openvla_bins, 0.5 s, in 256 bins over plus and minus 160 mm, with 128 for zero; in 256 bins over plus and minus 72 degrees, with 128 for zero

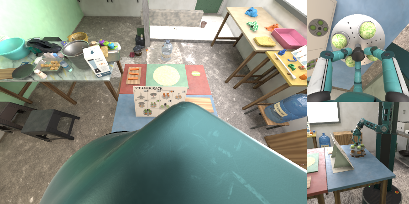R 165 187 768, 0 47 88, -6 88 -47, 35, tips 0 -26 152, 23 13 151, -22 13 152. Base. Head -52 62. Camera 914, 0 -47 -88

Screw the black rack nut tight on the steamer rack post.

128 128 128 128 90 57 56 128 129 129 127 127 129 129 127 128 128 128 128 128 128
